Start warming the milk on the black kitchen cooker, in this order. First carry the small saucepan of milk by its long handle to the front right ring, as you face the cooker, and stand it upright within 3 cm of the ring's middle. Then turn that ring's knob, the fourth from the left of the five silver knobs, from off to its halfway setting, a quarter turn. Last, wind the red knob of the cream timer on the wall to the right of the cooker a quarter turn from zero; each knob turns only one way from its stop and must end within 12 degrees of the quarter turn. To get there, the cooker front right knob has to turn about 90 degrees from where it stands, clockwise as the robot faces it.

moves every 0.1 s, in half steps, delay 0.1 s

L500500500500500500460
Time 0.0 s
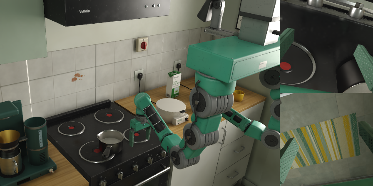C526 R602740613500600500576500565104e679699561 L517740594500600500424500435104e564699514

R505500504 L500498493498502504460
R513500510 L499494478498506511460
R526500521 L497488462497512520500
R537498530 L495484449496518528500
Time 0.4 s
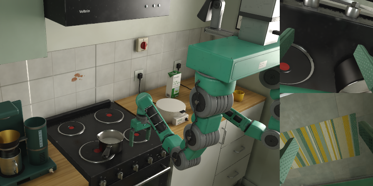C526 R604740615500600500576500565104e679698561 L517739591495600500423496437101e565699512

R546498538 L491482444493520535460
R548498541 L490482443492522536466
R541498535 L487482445492520536500
R529498526 L482482449489520536500
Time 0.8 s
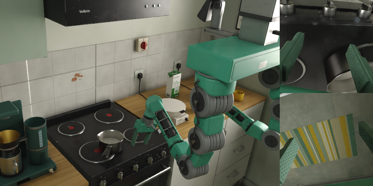C526 R613740622500600500576501565104e679698558 L516736580473596498418475449067e571701501

R516498515 L478484454489518536500
R508500507 L476486458487518537500
L475486459487518537500
L471486461485516536500
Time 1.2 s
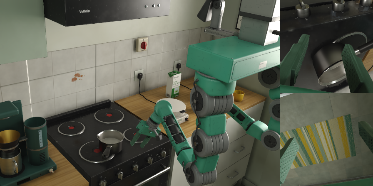C526 R616740625500600500576500565104e678698556 L511732570447585496422449464055e578702487

L469486465485516536500
L469488468485514536500
L469490471485514536500
L467490472482514536500
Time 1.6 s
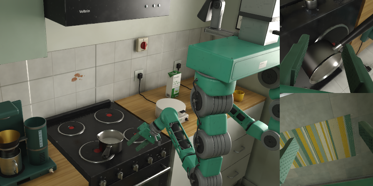C526 R616740625500600500576500565104e678698556 L505730564427568494434428478055e580701479

L465490476482512536500
L464490479480512537500
L464492482479510536500
L464494485479510536500
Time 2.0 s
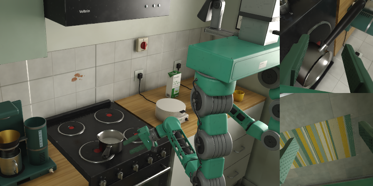C526 R616740624500600500576500565104e678698556 L498728559412548493453412493055e582700474

L463496487479508536500
L463496490479508536500
L464498495478506534500
L465500496476506535500
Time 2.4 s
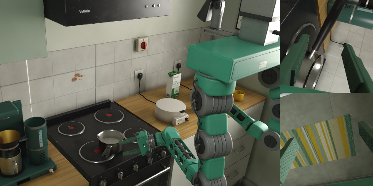C526 R616740625500600500576500565104e678698556 L491727557404528493472404507055e582700473

L468500497478504531500
L472500499480504527500
L480500500487502520500
hold
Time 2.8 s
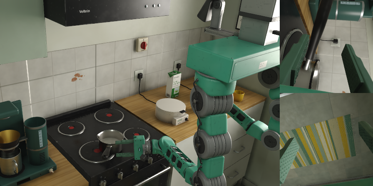C526 R616740625500600500576500565104e678698556 L485727557400507493492403522055e582700476

hold
hold
hold
L490506503500500500495
L477514502500500500487
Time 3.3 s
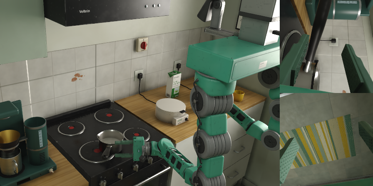C526 R616740625500600500576500565104e678698556 L484727557400504493494403523055e582701477

L456524505
L442528506
L435524503
L436516501
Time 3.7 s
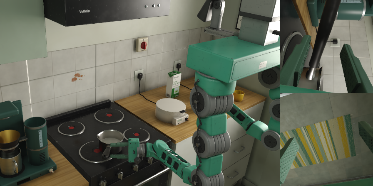C526 R616740625500600500576500565104e678698556 L477731558400504493495403523045e581702482

L448508497
L462504499
L482502499
hold
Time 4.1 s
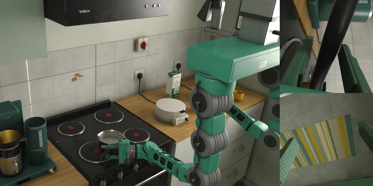C526 R616740625500600500576500565104e678698556 L466733558400504493494403523042e580703487

hold
L500500500500500500460
L500498500500500500460
L500498500500500500460
hold
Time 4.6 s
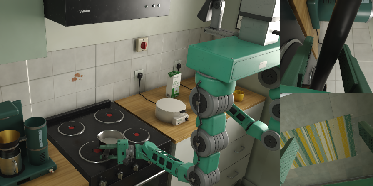C526 R616740625500600500576500565104e678698556 L465733558400504493494403523042e580703488

hold
L500500500500500500461
hold
hold
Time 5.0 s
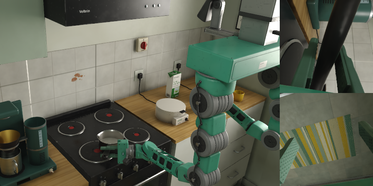C526 R616740625500600500576500565104e678698556 L465734558400504493494403523021e580703488

hold
hold
hold
hold
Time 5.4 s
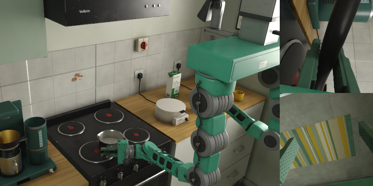C526 R616740625500600500576500565104e678698556 L465734558400504493494403524021e580703488

hold
hold
L500486500
L501472502
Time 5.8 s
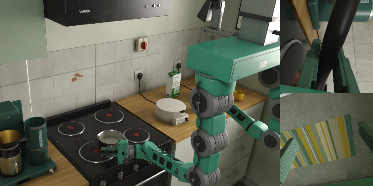C526 R616740625500600500576500565104e678698556 L465734558400504493494403524020e580703488

L506456508
L510452517
L522456526
L531468535
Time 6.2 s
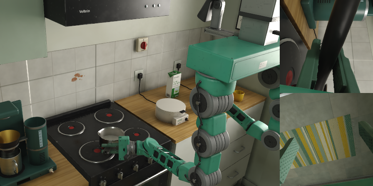C526 R616740624500600500576500565104e678698556 L467726559400504493494403525020e580702486

L541480545
L548490554
L559496563
L567498570
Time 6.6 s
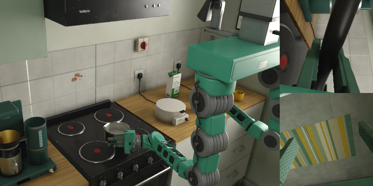C526 R616740624500600500576500565104e678698556 L474723567400504493494403525020e578702488

L569500573
L567500573
L562502566
L557508560
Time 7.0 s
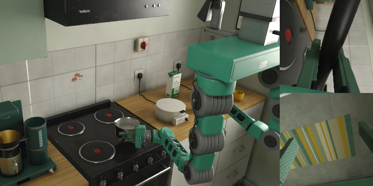C526 R616740625500600500576500565104e678698556 L488724580400504493495403525020e575703495

L547512550
L537512540
L527512530
L520512523
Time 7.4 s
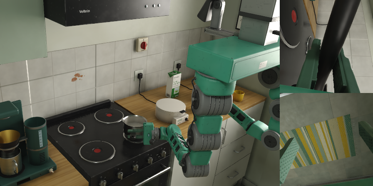C526 R616740625500600500576500565104e678698556 L499726591400504493495403525020e574702505

L510508513
hold
hold
hold
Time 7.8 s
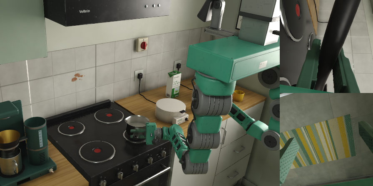C526 R616740625500600500576500565104e678698556 L501728593400504493495403525020e574702507

L500496500507500500500
hold
L500498500507500500500
hold
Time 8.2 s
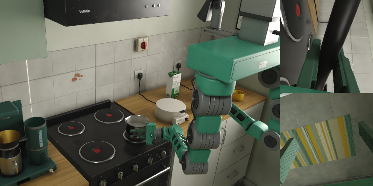C526 R616740624500600500576500565104e678698556 L501727593400504493495403524020e574702507

L498498501
hold
L500496503506500498500
L498496504
